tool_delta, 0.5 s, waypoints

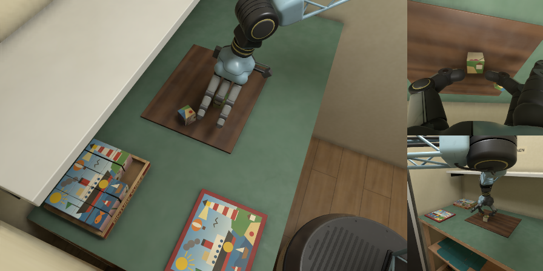R 65 671 587, -22 98 4, -34 -4 -94, 39, tips 0 -33 158, 30 124 158, 0 30 160, -30 122 159. Camera 738, 1 84 54, 100 -1 0

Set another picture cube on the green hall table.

R505501517500500500498t500502500i500501500m500498500r500503497
